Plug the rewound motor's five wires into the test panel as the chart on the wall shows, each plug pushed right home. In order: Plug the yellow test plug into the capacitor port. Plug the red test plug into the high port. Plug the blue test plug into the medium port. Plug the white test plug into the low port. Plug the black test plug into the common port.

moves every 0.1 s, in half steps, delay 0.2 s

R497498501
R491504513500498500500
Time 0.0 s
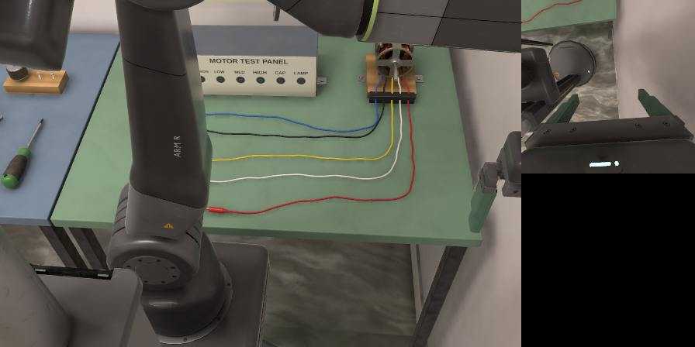C551 R568635333500600500599500488110e480551350

R481514531500494500495
R468526558500488500500
R453536579500482500494
R443542594500476500500
R439544599500474500492
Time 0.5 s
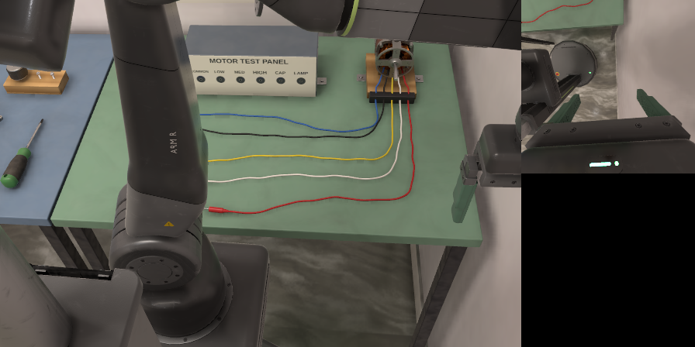C551 R562640343500600500600500496099e475550352

R438544601501472498500
R435544601501472498492
R431544601502470501500
R430542598502468501491
R429542597502468501500
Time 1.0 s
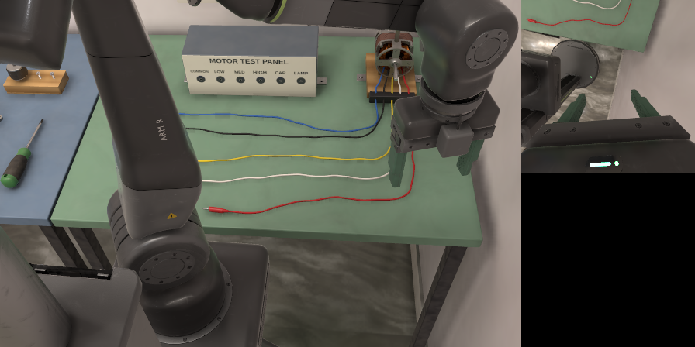C551 R545652370500600499598500522083e465548354

R426540597502468501490
R424538596503466499500
R421538594503466499491
R418536591502466501500
R414536589502466501491
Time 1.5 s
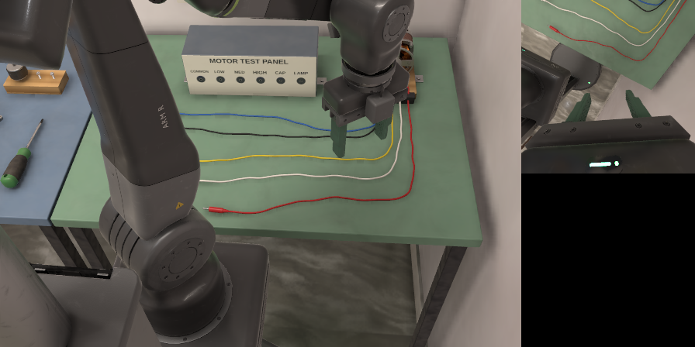C551 R525663395500600500586500550055e462548356

R411538584502464501500
R408540580502464501493
R406542574502466501500
R401542570502466501494
R396542562502466501500
